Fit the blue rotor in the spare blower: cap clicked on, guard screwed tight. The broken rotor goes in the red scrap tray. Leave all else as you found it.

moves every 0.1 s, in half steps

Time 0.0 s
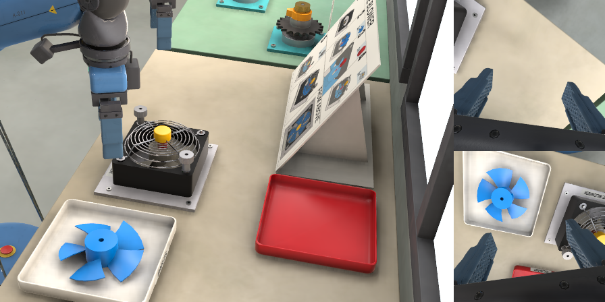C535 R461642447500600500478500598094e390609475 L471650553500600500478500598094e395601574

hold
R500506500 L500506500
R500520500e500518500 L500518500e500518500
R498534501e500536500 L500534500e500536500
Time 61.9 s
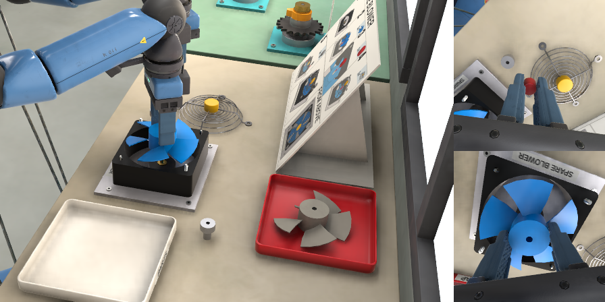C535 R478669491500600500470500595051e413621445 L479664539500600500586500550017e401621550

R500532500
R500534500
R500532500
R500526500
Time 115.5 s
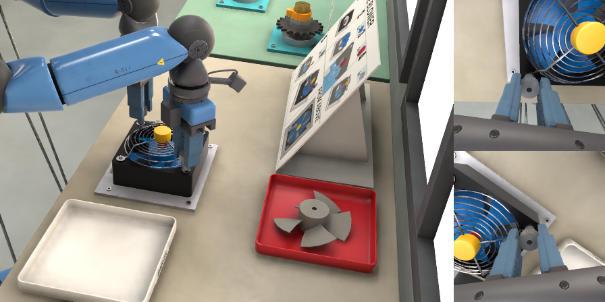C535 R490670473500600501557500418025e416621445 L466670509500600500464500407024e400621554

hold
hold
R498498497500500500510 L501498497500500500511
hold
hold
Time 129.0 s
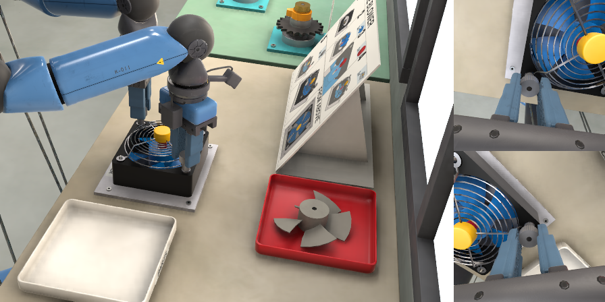C535 R490670473500600500570500429024e416621445 L465670509500600500482500402025e400621554

R502498499501502497500
R502498499501510497500
R502498499500516500500
R502498499500512500500
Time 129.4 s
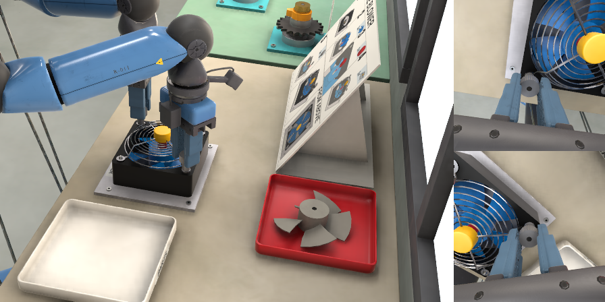C535 R490670473500600500565500424024e415621444 L465670509500600500482500402025e400621554

hold
hold
R502498499500502500514 L501500497500500500513
hold
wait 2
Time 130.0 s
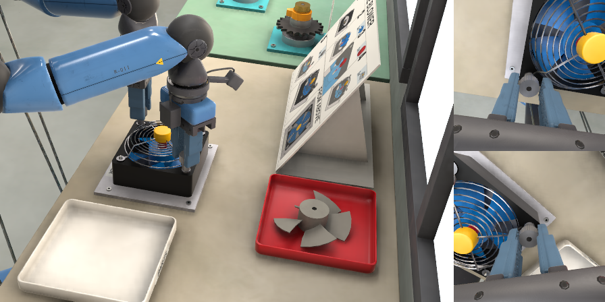C535 R490670473500600500564500423030e415621444 L466670509500600500481500402036e400621554

hold
hold
R500496500 L500496500
R500480500 L501480502
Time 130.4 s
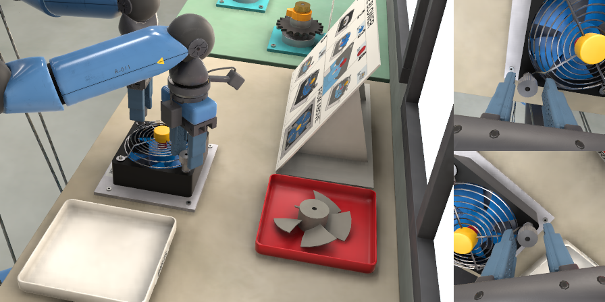C535 R490669472500600500564500423038e416621445 L466669508500600500481500402038e401621554

R496462498500494500514 L500462504500496500514
R482448485500466500500 L508452518500468500500
R462442467500438500514 L518450538500436500528
R439460443500426500500 L529466566500424500500
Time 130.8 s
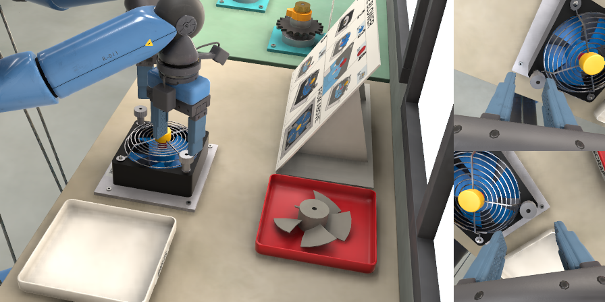C535 R484657467501600501585500447066e413621443 L469659515500600500514500401045e401621553

R417484425498422501514 L539484586500424500540
R408498417498422501500 L543496593500424500528
R412500420500422500515 L541498590502422499528
R432502438500422500500 L531500570502422499500
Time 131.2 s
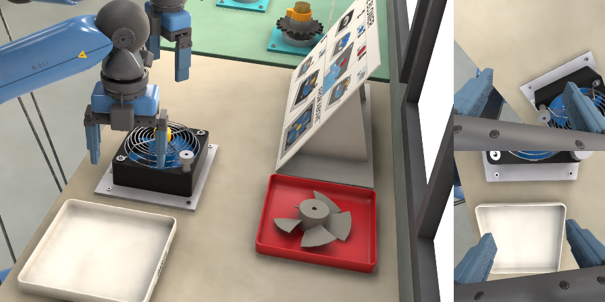C535 R465656450501600501600499505094e391620439 L477657535500600499568499426094e402621550

R455502459498428501500 L522502545503428501500
R478502478498456501500 L511502523503456501500
R493500492498486501500
hold
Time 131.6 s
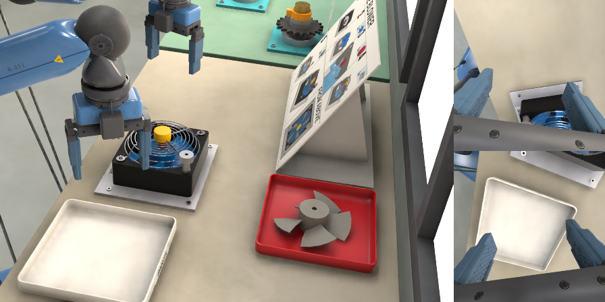C535 R461657446500600501595500532094e384618440 L479658539500600500585500447094e403621550

R500500500
hold
R500500500
hold
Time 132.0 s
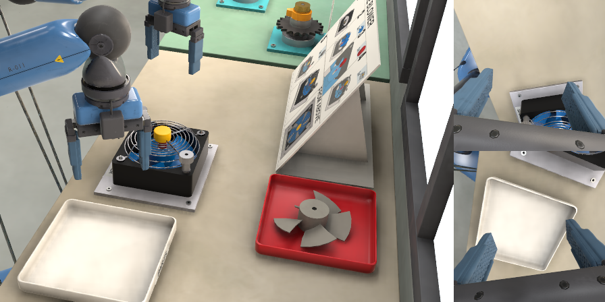C535 R461657446500600500595500531094e384618440 L479658539500600500585500447094e403621550

hold
hold
hold
hold
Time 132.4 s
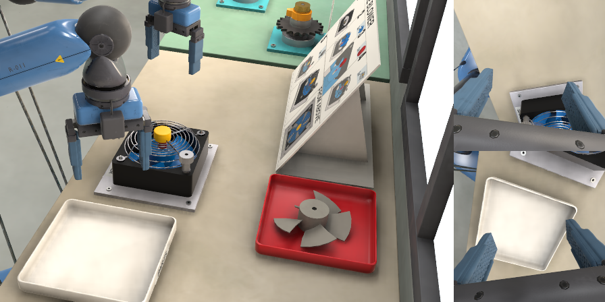C535 R461657446500600500595500531094e384618440 L479658539500600501585500447094e403621550

hold
hold
hold
hold
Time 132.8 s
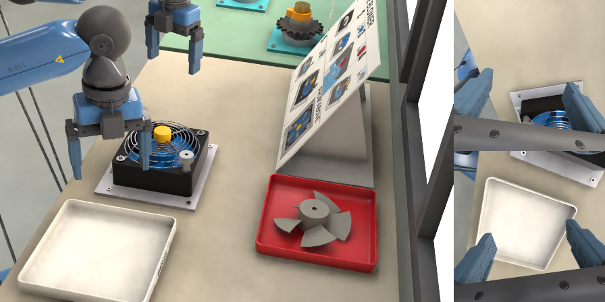C535 R461657446500600500595500531094e384618440 L479658539500600501585500447094e403621550

done
